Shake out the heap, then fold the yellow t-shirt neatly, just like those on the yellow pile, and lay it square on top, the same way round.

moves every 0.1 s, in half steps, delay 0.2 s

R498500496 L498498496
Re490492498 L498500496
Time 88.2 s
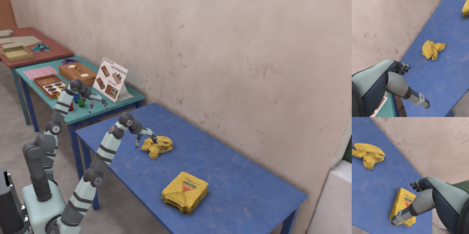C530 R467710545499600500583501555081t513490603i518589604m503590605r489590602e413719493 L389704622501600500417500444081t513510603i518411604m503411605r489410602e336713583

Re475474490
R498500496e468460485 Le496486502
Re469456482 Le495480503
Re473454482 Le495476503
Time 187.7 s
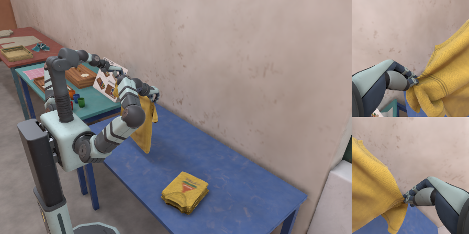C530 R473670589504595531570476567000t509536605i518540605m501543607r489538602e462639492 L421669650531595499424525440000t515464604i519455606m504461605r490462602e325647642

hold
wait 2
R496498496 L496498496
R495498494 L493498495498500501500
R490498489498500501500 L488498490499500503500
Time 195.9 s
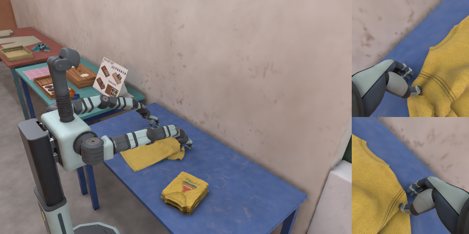C530 R518779627483598511572505569030t513518605i517561605m503561606r490561602e468703552 L466777689508598481421495438030t513482604i518439606m503439605r490439602e390702642

R499448489499496498500 L493448499502506499500
R499446485499490498500 L489448501504510498500
R501448479500486496500 L482448505504514500500
R502450472500484496500 L475448508504516500500
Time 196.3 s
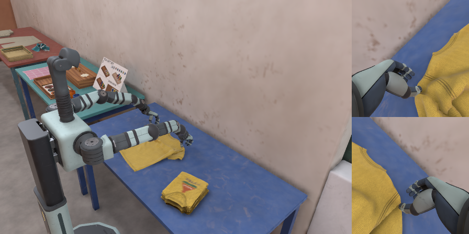C530 R518769626484598510571504571030t513518605i517561605m503561606r490561602e472695549 L466768689508598482420496441030t513482604i518439606m503439605r490439602e387695645

R503450462500484496500 L468450512504516500500
R504454455500484496500 L462454514504516500500
R507456447500482496500 L454456516506518499500
R509460442499482494500 L449458519504518500500e462482517
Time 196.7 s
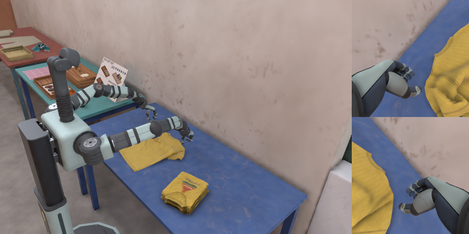C530 R519759620486599508562502578030t513518605i517561605m503561606r490561602e477685541 L460757692506599484413498450030t513482604i518439606m503439605r490439602e381686649

R509466442498484496500 L447464520504516500500
R507474447498488496500 L453472517504512500500
R505482462499492498500 L464482514503508501500
R503488474499494498500e506502481 L477488507500506500500
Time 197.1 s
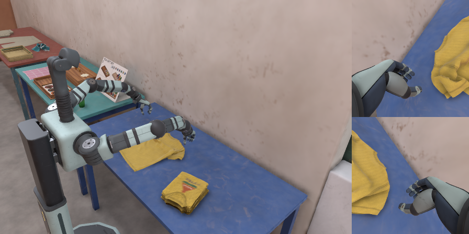C530 R522751608489599506552501585030t513518605i517561605m503561606r490561602e481677528 L450749696505599488408500461030t513482604i518439606m503439605r490439602e371680653

R502496486e504508496 L489494501
L496498500
hold
hold
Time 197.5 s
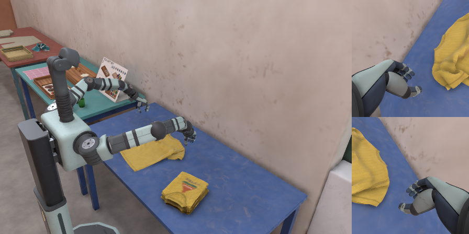C530 R522749604490599505549500587030t513518605i517561605m503561606r490561602e482675522 L446748698504599488406500465030t513482604i518439606m503439605r490439602e367678654

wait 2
R496496497 L497496495
hold
R496496497 L496496497
hold
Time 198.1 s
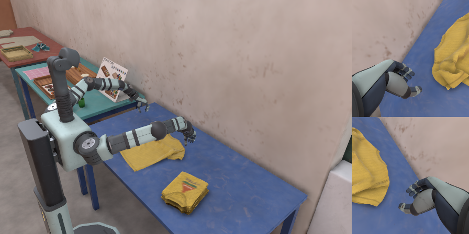C530 R522749604490599505549501587030t513518605i517561605m503561606r490561602e482675522 L446748698504599488406500465030t513482604i518439606m503439605r490439602e367678654

hold
L498498496
L497498495
R496498496 L495498494 B501501499
R495498494500498500500 L492498493 B503503498
R493498495 L488498490502498499500 B505504496
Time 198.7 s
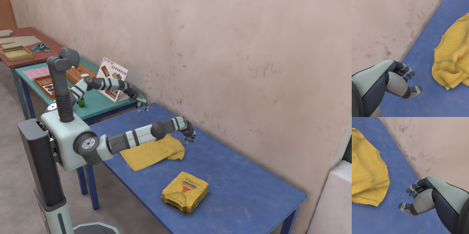C530 R522749604490599505549501587030t513518605i517561605m503561606r490561602e482675522 L446747698504599488407500465030t513482604i518439606m503439605r490439602e366677655

R491500496500498500500 L484500490 B506505495
R490500494 L480500488500498500500 B507506495
R488498490500498500500 L480498483500498500500 B508507494
R487498488500496500500 L477498480500496500500 B510508493
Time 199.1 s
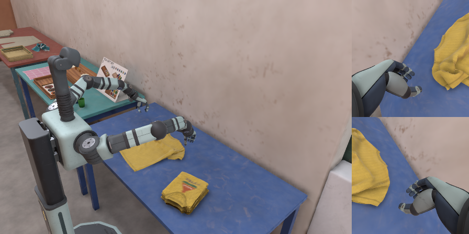C530 R522749604490599505549501587030t513518605i517561605m503561606r490561602e482674522 L446747698505599489406501465030t513482604i518439606m503439605r490439602e364676658

R487500488 L475498481501496502500 B511509492
R486500489500496500500 L475498481501496502500 B511509491
R485500488500496500500 L474498480500496500500 B511509491
R486498485502496499500 L471498474 B512510491
